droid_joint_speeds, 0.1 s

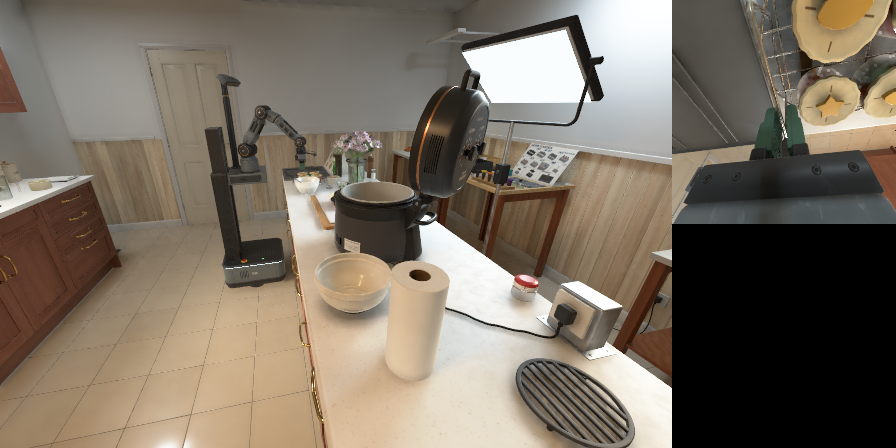R joints 28 25 107 0 47 -26, 448 -207 102, 0 0 -100, -3 -100 0, 10. Torso joints 568. Base. Camera 204 -2320 545, 21 89 -40, 97 -24 -1

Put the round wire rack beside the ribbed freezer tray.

[-0.01, 0.14, 0.04, 0.00, -0.18, 0.01, 0.89, 0.000, 0.000, 0.000, 0.00]
